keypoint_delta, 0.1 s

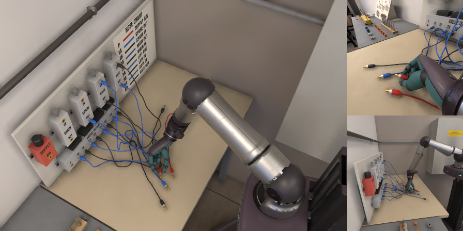R -59 1266 663, 9 79 -61, -99 0 -14, 8, tips 15 31 124, 15 63 126, 6 44 74, -10 40 66, -21 39 60. Base. Camera 1280, 0 80 59, 100 0 0

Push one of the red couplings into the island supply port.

R502502499492499498505499501t500505500i500495500m500500500l500500500
